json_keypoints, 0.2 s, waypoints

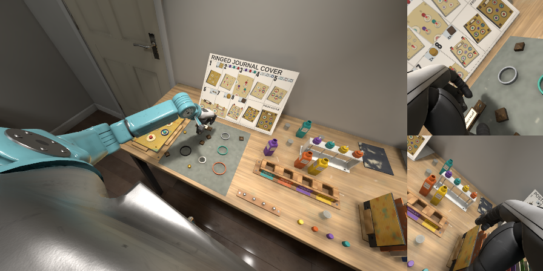R 400 -304 230, 0 0 -100, 100 0 0, 96, tips 15 -12 123, 21 106 124, 4 106 125. L 522 300 59, 0 -1 -100, -99 14 0, 30, tips 16 -16 107, 16 -79 107, 6 -44 74. Base. Head 34 51. Camera 117 43 598, 52 35 -78, 56 -83 0
{"right": {"points": [400.1, -304.0, 349.6, 341.8, -304.3, 229.7, 457.8, -304.2, 229.4], "thumb": [15.0, -12.0, 123.1], "index": [21.2, 105.6, 124.3], "middle": [4.0, 106.3, 125.3]}, "left": {"points": [522.0, 301.0, 178.6, 497.0, 303.7, 58.6, 546.8, 296.9, 58.6], "thumb": [16.4, -15.8, 107.1], "index": [16.2, -78.5, 107.4], "middle": [5.7, -43.6, 74.4]}, "base": [0.0, 0.0, 0.000], "head": [0.594, 0.889]}

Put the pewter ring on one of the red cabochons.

{"right": {"points": [400.0, -304.2, 349.4, 341.9, -304.4, 229.5, 457.9, -304.3, 229.4]}, "left": {"points": [549.1, 256.7, 170.6, 524.5, 259.5, 50.5, 574.4, 252.7, 50.7], "index": [16.2, -78.7, 107.4], "middle": [5.7, -43.6, 74.6]}}
